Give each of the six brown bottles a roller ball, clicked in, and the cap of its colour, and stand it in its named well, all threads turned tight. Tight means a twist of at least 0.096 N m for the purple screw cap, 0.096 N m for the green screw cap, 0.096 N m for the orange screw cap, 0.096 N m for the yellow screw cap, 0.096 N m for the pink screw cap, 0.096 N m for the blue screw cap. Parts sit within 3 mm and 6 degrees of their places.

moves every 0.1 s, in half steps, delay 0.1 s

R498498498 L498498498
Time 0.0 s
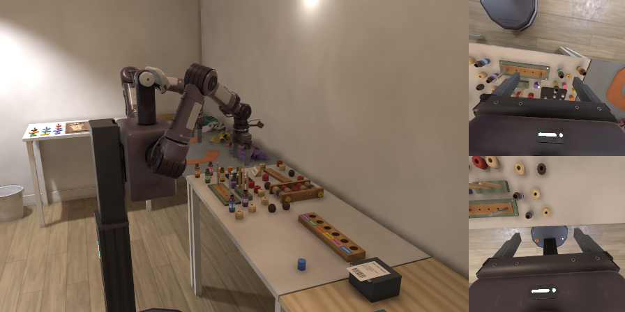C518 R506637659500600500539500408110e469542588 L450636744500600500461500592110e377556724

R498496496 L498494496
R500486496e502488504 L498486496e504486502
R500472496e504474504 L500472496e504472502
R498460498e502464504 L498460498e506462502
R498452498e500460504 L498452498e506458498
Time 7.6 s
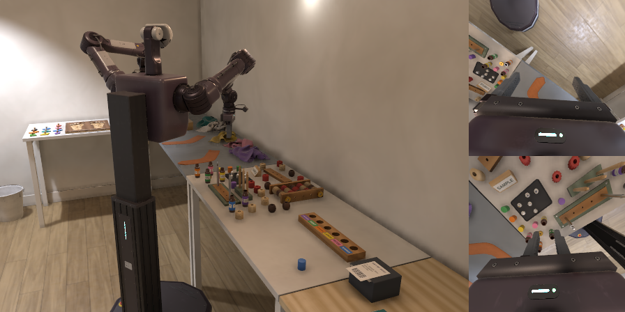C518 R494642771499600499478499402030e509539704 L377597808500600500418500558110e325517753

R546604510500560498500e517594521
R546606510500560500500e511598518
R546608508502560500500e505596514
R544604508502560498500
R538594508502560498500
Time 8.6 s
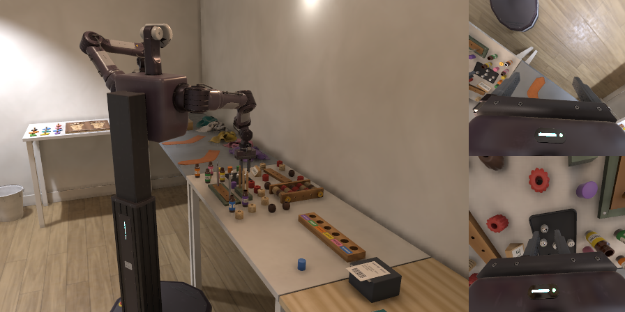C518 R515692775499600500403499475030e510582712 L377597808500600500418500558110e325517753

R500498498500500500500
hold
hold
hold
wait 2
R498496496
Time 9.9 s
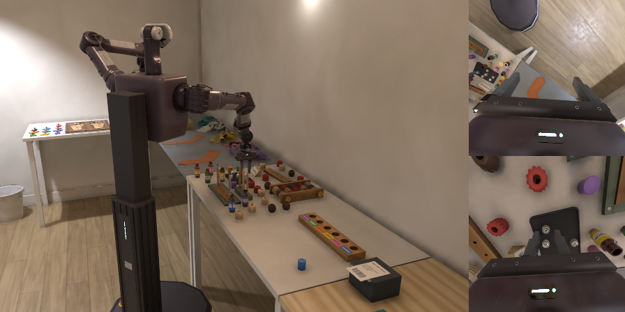C518 R515695776500600500402500479030e508584713 L377597808500600500418500558110e325517753

R500524498
R500510496
hold
hold
R500498496502500500470
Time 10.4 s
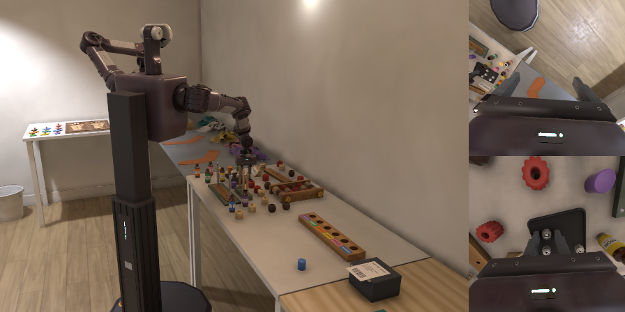C518 R515701776500600500402500478030e505589714 L377597808500600500418500558110e325517753

hold
hold
hold
hold
hold
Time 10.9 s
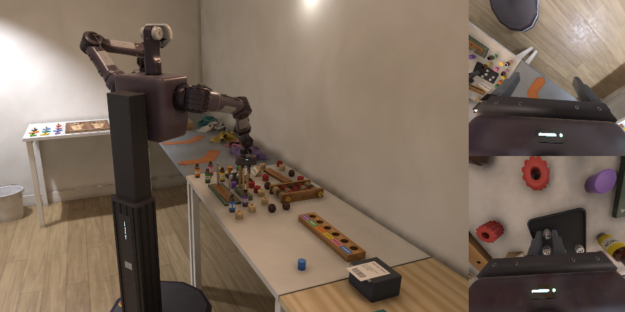C518 R515701776500600500402500478018e505589714 L377597808500600500418500558110e325517753

hold
hold
R499476484498496500500
R499452472496492500500
R502426458496488498500
R500408448494484498500
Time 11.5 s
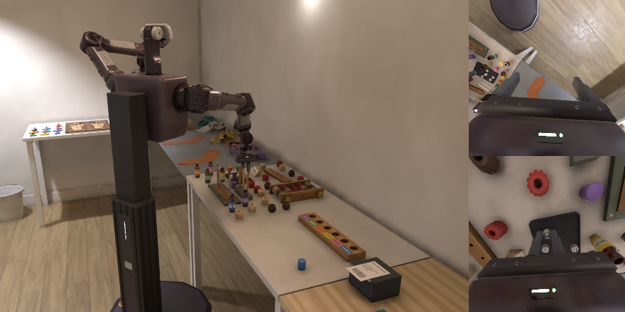C518 R515694773500600499403500474017e510585712 L377597808500600500418500558110e325517753

R500396442494482500500
R499392438494482500500
R499392434492482498500
R499396428492482498500
R498406416492482498500e525434441
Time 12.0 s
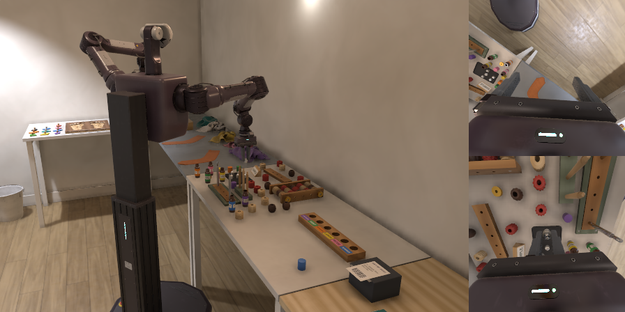C518 R514666757503600494409500458017e523564698 L377597808500600500418500558110e325517753

R498418404492482498500e523442433
R499436392492482498500e525458421 L500498496
R499458382494484498500e524474415
R499482376494484496500
R499504374492482496500
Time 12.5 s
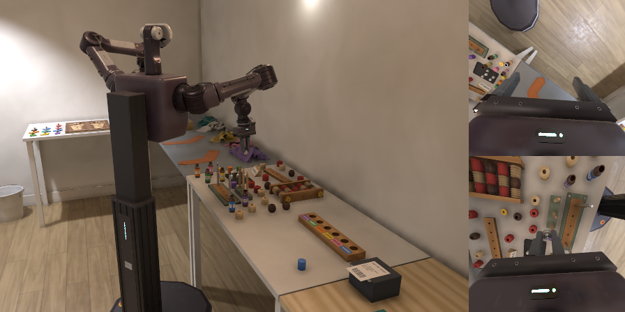C518 R513649729507599490417501444017e530550675 L377597808500600500418500558110e325517753

R499524378492482496500
R497540384494482496500
R496562398496482496500
R498580414496482496500
R498586442494482496500
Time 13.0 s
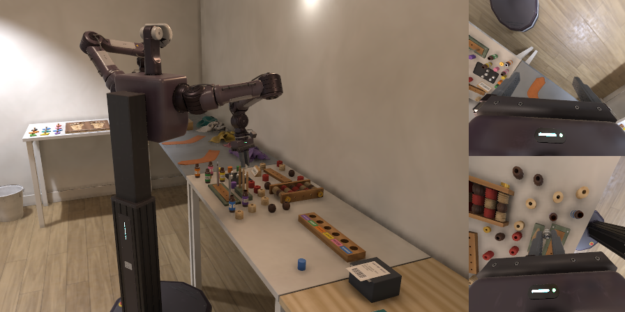C518 R512660699513598487429500430017e534556653 L377597808500600500418500558110e325517753

R501584470496484496500e505552516
R501568488496486496500e505554518
R500546496498488496500
R498522498500492498500
R498506498
